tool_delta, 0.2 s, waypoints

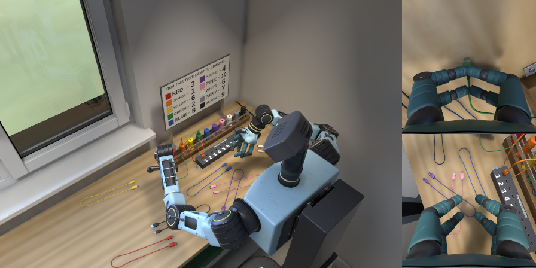R 150 1129 1026, -47 87 -18, -34 0 94, 21, tips 18 -19 131, 19 19 131, -19 18 131, -19 -19 131. L -172 1276 962, -1 100 0, -9 0 100, 0, tips 19 4 111, 19 -7 111, -19 -7 109, -19 7 109. Base. Camera 1294, -1 70 71, 100 2 0

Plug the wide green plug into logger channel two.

R500500500500500500509t500495500i500505500m500505500r500495500 L500500494500501501500t500494496i500509494m500505497r500494496 B500500500
